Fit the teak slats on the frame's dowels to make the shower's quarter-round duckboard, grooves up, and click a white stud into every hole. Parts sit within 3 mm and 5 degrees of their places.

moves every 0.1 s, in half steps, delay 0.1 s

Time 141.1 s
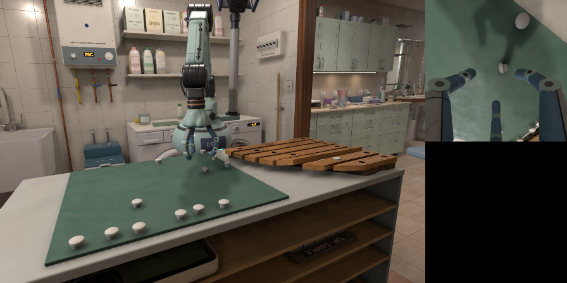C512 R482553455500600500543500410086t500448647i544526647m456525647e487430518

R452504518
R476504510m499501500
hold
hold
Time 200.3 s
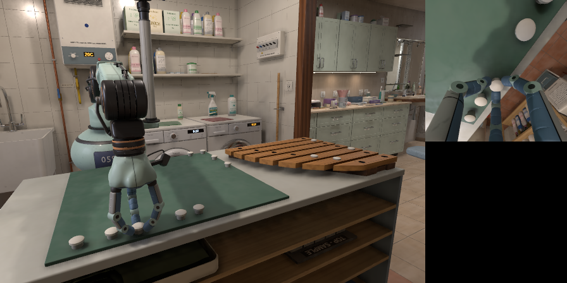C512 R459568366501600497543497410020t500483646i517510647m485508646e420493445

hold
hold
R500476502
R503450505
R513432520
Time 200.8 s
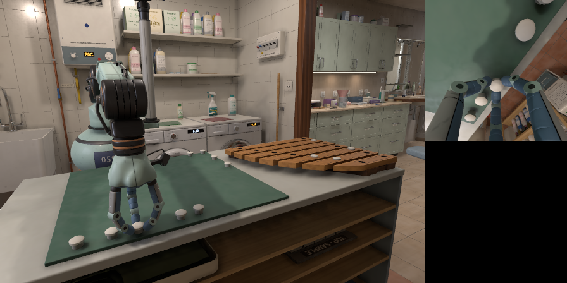C512 R459566366501600497543497410020t500482647i517510647m485508647e420491445

R526432539502500500500
R540450564i485490491m515492492
R551478582i486490492m514493493
R558492591i485490491m515492492
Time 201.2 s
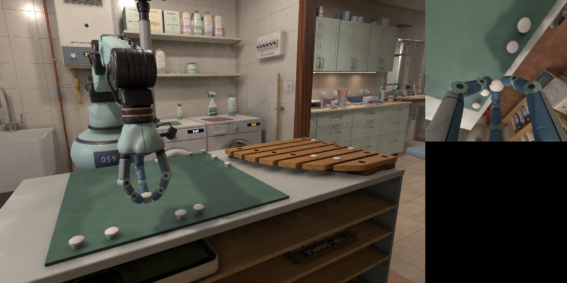C512 R466553376501600497543497410020t500482647i517510647m485508646e424466453

R560498591502500500500t500513494i483489490m516491491
R560500591t500512494i484490491m514492492
R558500591t500511495i485491492m513493493
R559500593502500500500
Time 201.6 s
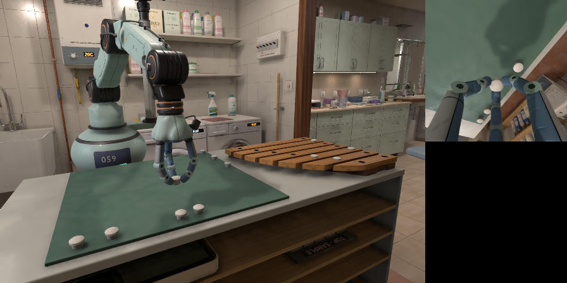C512 R477552394501600497544497410020t500482647i517510647m485508646e428457460

R560500591
R560500589
R558502591
R558500589502500500500
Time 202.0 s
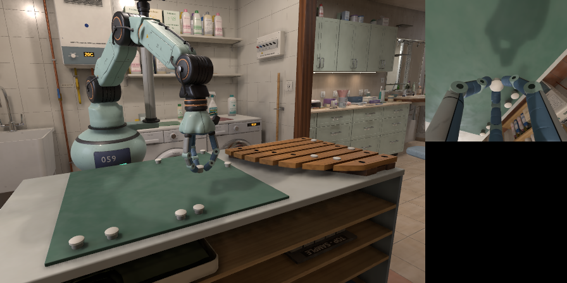C512 R492552416500600498544498410020t500482647i517510647m485508646e436449472

R559500593i486490492
R558500591
R559500593
R559500593502500498500
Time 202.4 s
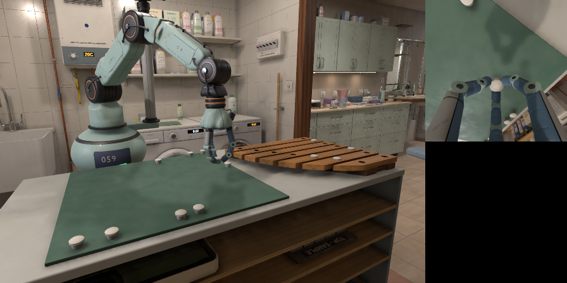C512 R504552436500600498544498410020t500482647i517509647m485509646e443447482

R558500589
R562500592502500500500
R560500591
R558500591502500500500
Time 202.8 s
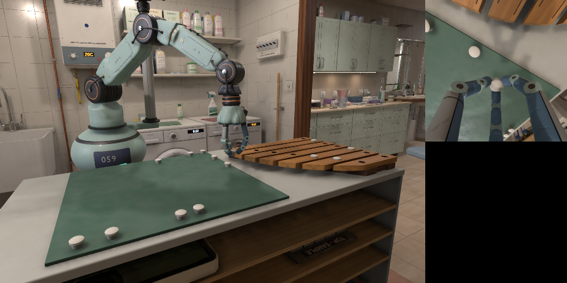C512 R516552454500600499543499410020t500482647i517509647m485509646e448448489

R557500593
R558502591
R560502591
R560508591502500500500
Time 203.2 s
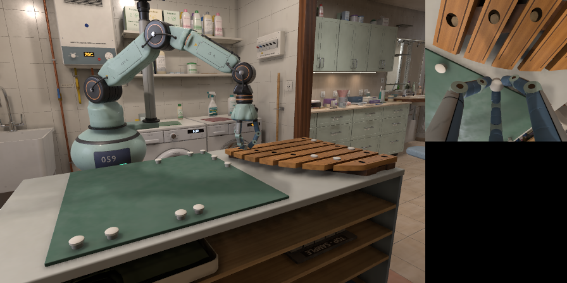C512 R530552476499600499543500410020t500482647i517509647m485509646e456452501

R556514589
R545516570
R531514548
R514508523
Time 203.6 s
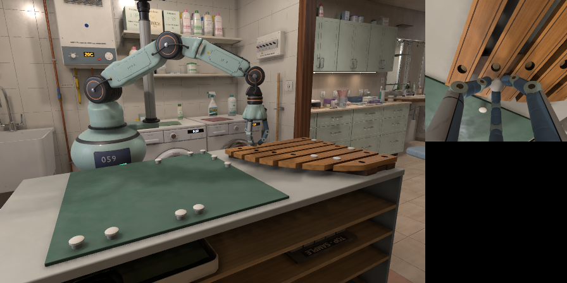C512 R541555493499600500543500410020t500482647i517509647m485509646e462460509

R505504507
hold
hold
hold
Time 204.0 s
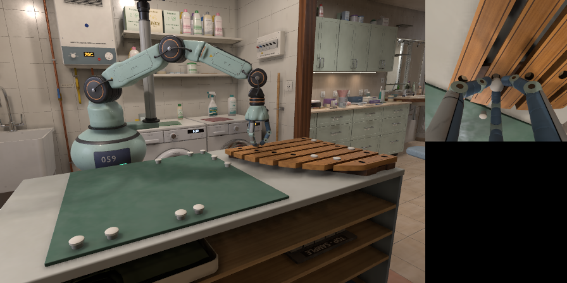C512 R542556495499600500543500410020t500482647i517509647m485509646e463461509

R498514500
R498526502
R500526500
R500518500
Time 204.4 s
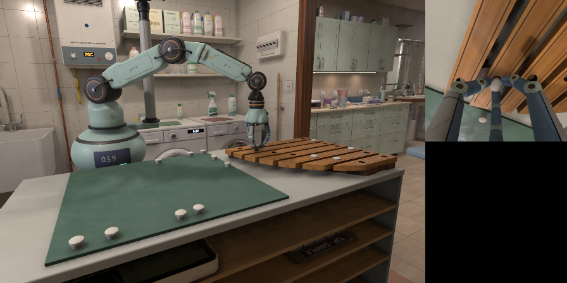C512 R542559495499600500543500410020t500482647i517509647m485509646e463462509

R500510500
hold
Rt500512495i484491492m514493493
Rt500513494i484490491m515492492
Rt500514493i482489489m517491490
Rt500516492i480488488m519490489
hold
Rt500514493i482489490m517491491
Rt500511495i486491493m514493493
Rt500504499i495497498m505497498
Rt500499500i501500500m499500500
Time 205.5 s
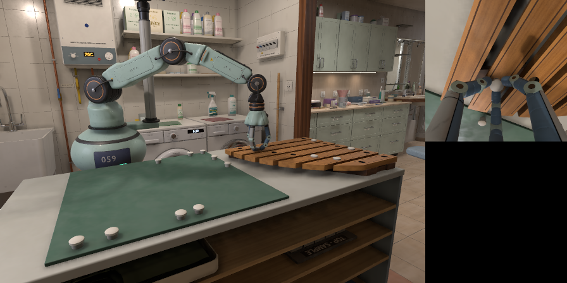C512 R542561495499600500543500410020t500483646i517510647m485509646e464463509

Rt500497500i503502500m497502500
Rt500495500i504502500m496502500
Rt500494500i505503500m495503500
R500502500t500494500m495503500
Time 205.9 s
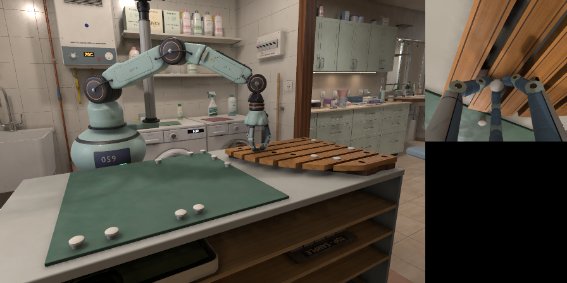C512 R542561495499600500543500410026t500479646i519511646m482510646e464463509

Ri504502500m495503500
Rt500499500i504502500m496503500
Rt500501500
R500498500
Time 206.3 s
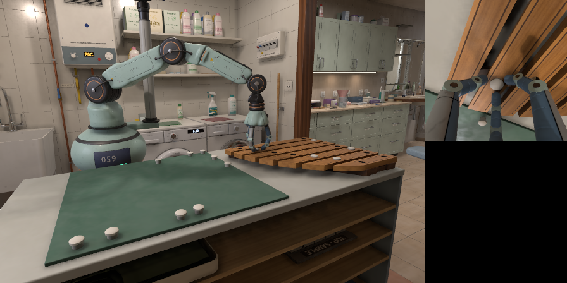C512 R542561495499600500543500410035t500474647i522513646m478512646e464463509

R500486498i501501501m499501501
R503474492496500497500i499499501m501500501
R510478479491500494500i497499500m502499500
R515494472485500493500
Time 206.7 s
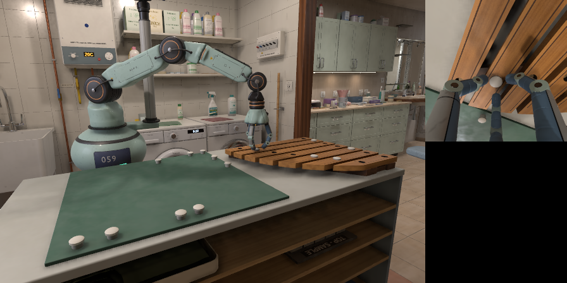C512 R542558494500600499543499410037t500475647i524514647m477514647e463461509

R512516480488500496500i498499500
R506530491m501499500
R501532496498500498500
R501542496
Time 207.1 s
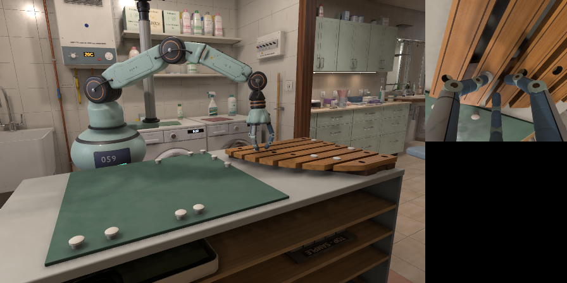C512 R544559490503600492544492410033t500476646i521513647m479513646e464463509

R503542496
Rt500497504
Rt500495505
Rt500494506
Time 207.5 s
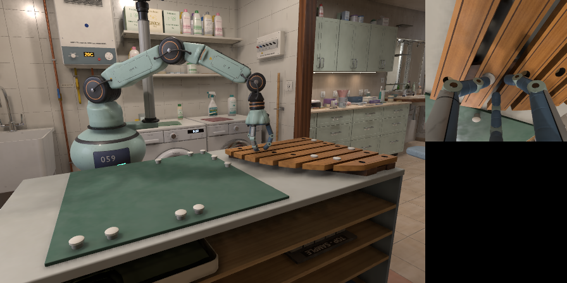C512 R544560491504600493544492410030t500479643i521512647m479512646e464463509

R504534490t500490506i503501500m497501500
R504516490t500488506
R500496486t500487506i502501500
R483482469t500487505m499501500
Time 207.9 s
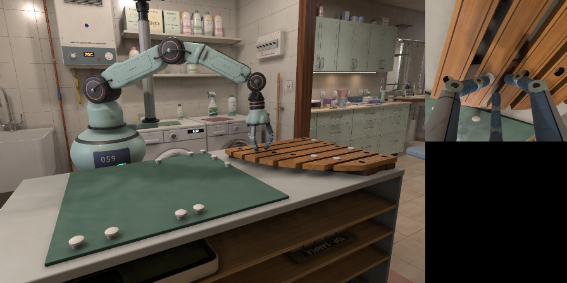C512 R544559490503600493543492410036t500476646i523513647m477513646e463462509

R458474448
R441476431498500500500t500499499
R434490422t500505497
R433500418t500507497
